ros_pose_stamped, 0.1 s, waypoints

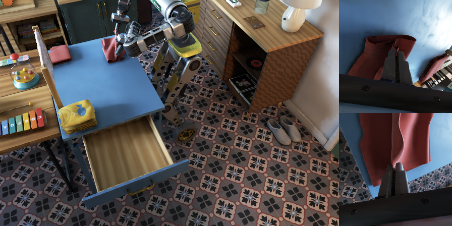R 284 -309 837, 40 13 -91, 92 -6 39, 3. L 352 -96 832, 60 -11 -79, 80 0 60, 3. Base. Camera 680 1362 1949, -28 -59 -76, -90 43 0
right_pose: {position: {x: 0.2839, y: -0.3092, z: 0.8371}, orientation: {x: 0.703, y: 0.678, z: 0.194, w: 0.093}}
right_gripper: {position: 0.0033}
left_pose: {position: {x: 0.3521, y: -0.0964, z: 0.8324}, orientation: {x: 0.680, y: 0.659, z: 0.187, w: 0.262}}
left_gripper: {position: 0.0029}
base: {forward: 0.0000, left: 0.0000, turn_left: 0.000}

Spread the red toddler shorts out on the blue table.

right_pose: {position: {x: 0.2800, y: -0.3092, z: 0.8303}, orientation: {x: 0.702, y: 0.677, z: 0.199, w: 0.095}}
right_gripper: {position: 0.0000}
left_pose: {position: {x: 0.3498, y: -0.0958, z: 0.8298}, orientation: {x: 0.679, y: 0.659, z: 0.190, w: 0.262}}
left_gripper: {position: 0.0010}
